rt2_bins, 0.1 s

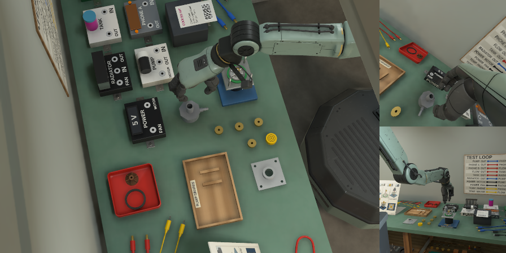R 673 -345 134, -1 0 -100, 92 -39 -1, 49, tips 19 23 149, 31 89 150, 8 92 150, -13 49 79. Base. Camera 1046 186 1591, -20 -29 -94, -84 54 1

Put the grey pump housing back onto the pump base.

0 133 128 120 128 128 127 184 128 130 128 128 128 128 128 125 128 128 128 128 128 128 128
